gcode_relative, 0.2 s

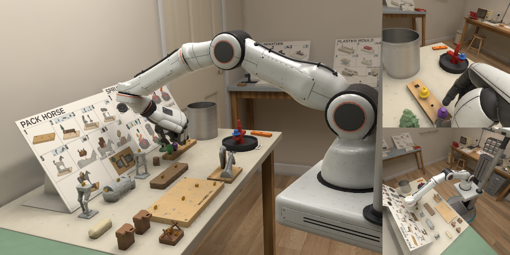R 757 -97 873, 29 -31 -91, -73 -69 0, 17, tips 22 39 176, 22 93 178, 9 62 104, -14 57 93, -30 56 84. Base. Camera -245 974 1341, 62 -73 -27, -77 -63 -8

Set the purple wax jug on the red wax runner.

G91 G1 X0.0 Y-0.3 Z-5.5 A0.0 B0.0 C0.0 S21.1
